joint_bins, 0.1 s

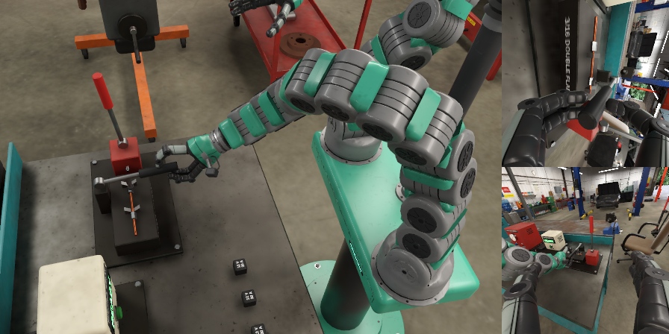R joints 89 -6 15 35 43 28 -23, 344 -335 357, 86 44 -27, 44 -90 -5, 126, tips 0 -75 146, 12 74 147, -12 74 147. L joints -54 6 16 33 61 -22 136, 596 -82 106, 85 7 -52, 52 5 85, 24, tips 0 36 131, 12 -5 129, -12 -5 129. Camera 564 657 961, -16 -64 -75, -98 19 5

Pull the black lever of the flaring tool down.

128 128 128 128 128 128 128 255 128 128 128 128 128 128 128 128 128 128 128 128 128 128 128 128 12 128 128 128 128 128 128 128 128 128
